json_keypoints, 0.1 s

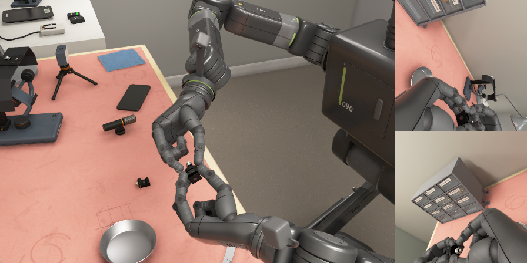R 592 99 222, 9 95 -29, 98 -14 -16, 8, tips 15 30 124, 15 63 125, 7 44 69, -10 41 63, -22 39 57. L 594 129 214, -8 -97 23, -84 19 51, 14, tips 15 -30 124, 23 -59 125, 6 -60 125, -10 -43 56, -22 -42 51. Camera 771 526 616, -34 -74 -58, -91 42 0
{"right": {"points": [581.3, -15.0, 257.4, 577.8, 101.3, 224.7, 605.3, 97.4, 220.1], "thumb": [15.0, 30.3, 124.2], "index": [15.3, 62.8, 125.5], "middle": [6.8, 44.1, 69.3], "ring": [-9.8, 40.6, 62.8], "little": [-21.7, 39.2, 56.6]}, "left": {"points": [603.8, 245.6, 186.6, 579.4, 132.4, 222.5, 608.3, 125.8, 205.0], "thumb": [14.8, -30.1, 124.0], "index": [23.5, -58.7, 125.4], "middle": [6.4, -60.4, 124.9], "ring": [-10.1, -42.6, 56.1], "little": [-21.9, -41.8, 50.7]}}

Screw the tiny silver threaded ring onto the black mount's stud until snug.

{"right": {"points": [580.9, -15.1, 257.3, 577.7, 101.2, 224.5, 605.3, 97.3, 220.2], "thumb": [15.2, 29.9, 124.2], "index": [15.2, 62.6, 125.4], "middle": [5.8, 43.9, 71.2], "ring": [-9.8, 40.7, 64.7], "little": [-20.8, 38.6, 59.4]}, "left": {"points": [603.8, 245.7, 186.8, 585.4, 131.2, 219.1, 602.4, 127.3, 208.9], "thumb": [17.8, -55.0, 115.0], "index": [21.1, -46.0, 120.6], "middle": [5.8, -49.9, 120.0], "ring": [-10.6, -42.1, 55.9], "little": [-21.5, -41.8, 50.6]}}
